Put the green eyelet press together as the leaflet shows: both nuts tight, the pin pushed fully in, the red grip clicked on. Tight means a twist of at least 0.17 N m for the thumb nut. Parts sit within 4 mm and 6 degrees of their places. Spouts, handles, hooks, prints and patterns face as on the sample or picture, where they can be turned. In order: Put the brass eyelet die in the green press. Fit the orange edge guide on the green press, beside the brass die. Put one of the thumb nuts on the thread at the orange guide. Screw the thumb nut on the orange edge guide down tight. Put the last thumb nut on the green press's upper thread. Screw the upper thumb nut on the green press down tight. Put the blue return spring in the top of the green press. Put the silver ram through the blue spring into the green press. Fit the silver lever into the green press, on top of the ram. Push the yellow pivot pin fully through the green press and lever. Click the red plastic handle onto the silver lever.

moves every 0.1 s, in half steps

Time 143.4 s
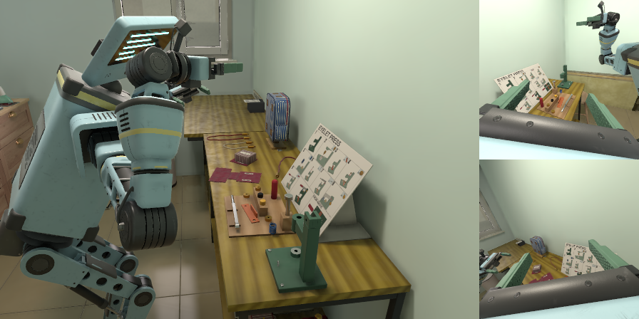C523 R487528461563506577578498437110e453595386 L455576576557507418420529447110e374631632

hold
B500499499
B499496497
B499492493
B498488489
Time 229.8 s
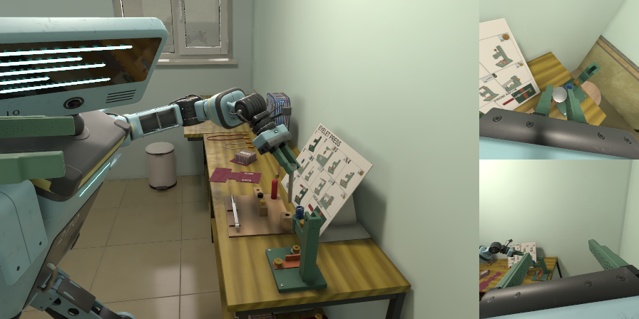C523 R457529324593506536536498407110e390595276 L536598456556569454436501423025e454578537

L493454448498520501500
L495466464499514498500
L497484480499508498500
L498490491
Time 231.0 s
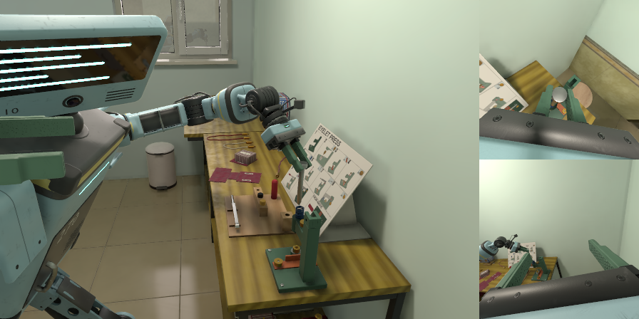C523 R457529324593506536536498407110e389595276 L541591442550569447428500431025e461575526

L506520495
L502522499
L500524500
L499524498
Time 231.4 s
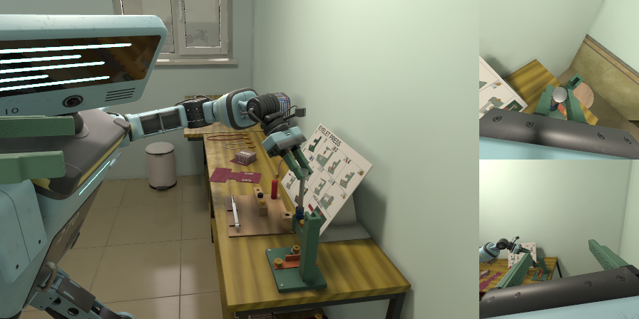C523 R456528324593506536536498407110e389595276 L541596442551568447428500431025e462577526

L500524500
L500524500
L498526501
L498530501
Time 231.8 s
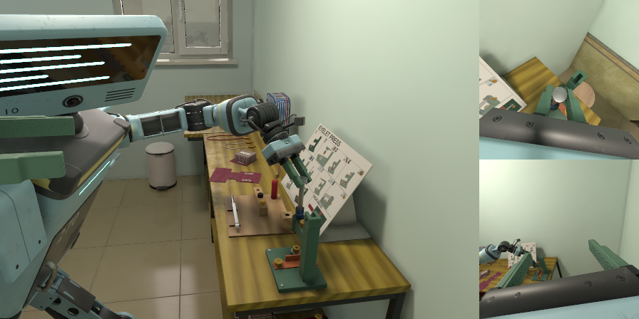C523 R457529324593506536536498407110e389595276 L541602442550568447427500431025e462580526

L500532500
L501542502
L500548500
L501548502
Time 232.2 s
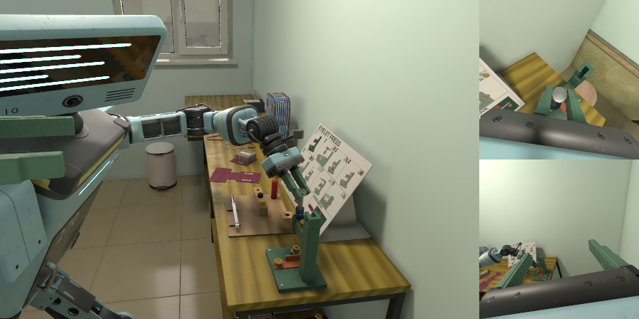C523 R456529324593506536536498407110e389595276 L541612441550568447427500431025e461584527

L501546502502500499500e500514503
L501536502
L501528502
L501520502
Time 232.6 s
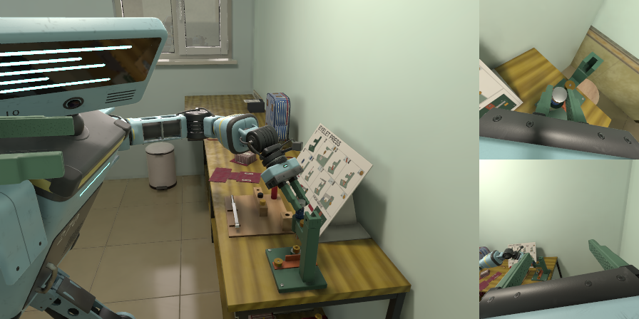C523 R456528324593506536536498407110e390595276 L541619441550568447427500432025e461588527

L501520502
L501510502
hold
hold
L502506503501498502513
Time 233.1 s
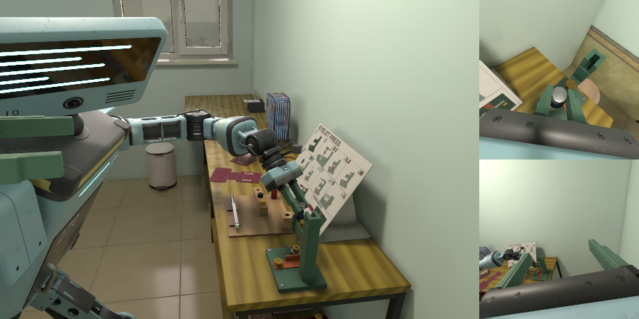C523 R456528324593506536536498407110e390595276 L541621441550568447427501432025e461589528

hold
L500502500500500500500
hold
hold
